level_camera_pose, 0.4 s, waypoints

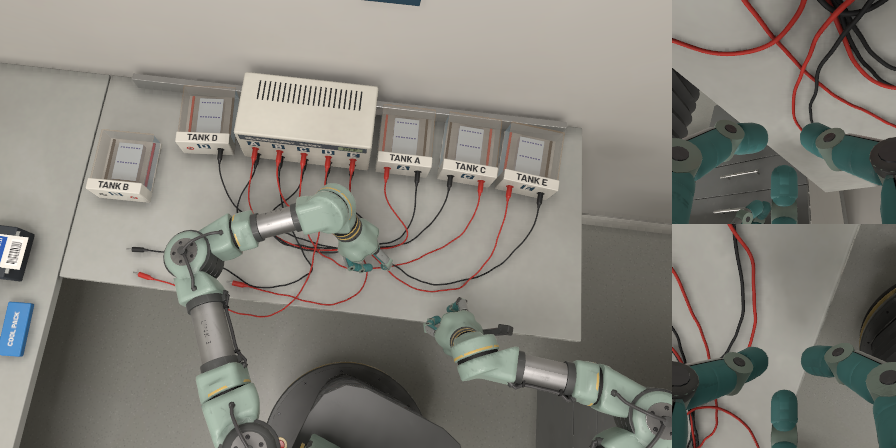R 240 1137 79, -1 94 34, -39 31 -87, 25, tips 0 -20 147, 18 11 147, -18 10 146. L 88 1138 207, 42 87 -27, 11 25 96, 25, tips 0 21 147, 17 -10 147, -18 -10 147. Base. Camera 1242, 0 97 25, 100 0 0
R560784270499594534461531413025t500500500i500500500m500500500 L522784302542587473511525596025t500500500i500500500m500500500 B500500500

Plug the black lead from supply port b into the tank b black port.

R560784270499594534461531413026i501500500m499500501 L522784302542587473511525596026i501500500 B523556617
